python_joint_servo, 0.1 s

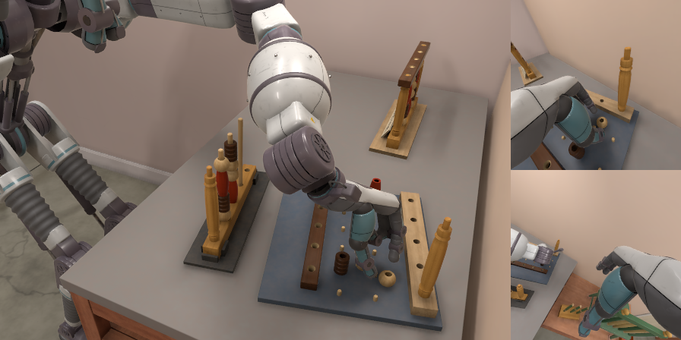R joints 130 64 -50 105 -98 107 -145, 644 -391 513, 0 0 -100, 100 0 0, 119, tips 21 -14 152, 30 130 154, 6 130 155. L joints 124 3 -108 64 59 -84 140, 953 -93 60, 34 -17 -92, -42 -91 1, 22, tips 21 -28 153, 22 -88 155, 9 -54 93. Torso joints 376. Base. Camera 1012 -674 627, -38 73 -57, 89 46 0
right.servo_j([2.272, 1.119, -0.867, 1.836, -1.714, 1.868, -2.522])
right.gripper.move(0.119)
right.move_thumb(0.021, -0.014, 0.152)
right.move_index(0.030, 0.130, 0.154)
right.move_middle(0.006, 0.130, 0.155)
left.servo_j([2.164, 0.044, -1.892, 1.115, 1.028, -1.458, 2.449])
left.gripper.move(0.022)
left.move_thumb(0.021, -0.028, 0.153)
left.move_index(0.022, -0.088, 0.155)
left.move_middle(0.009, -0.054, 0.093)
torso.move(0.376)
base.move(0.000, 0.000, 0.000)

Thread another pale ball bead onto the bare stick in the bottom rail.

right.servo_j([2.270, 1.120, -0.868, 1.837, -1.714, 1.866, -2.523])
left.servo_j([2.135, 0.026, -1.899, 1.069, 1.005, -1.435, 2.443])
left.move_thumb(0.021, -0.029, 0.153)
left.move_index(0.022, -0.087, 0.155)
left.move_middle(0.009, -0.054, 0.092)
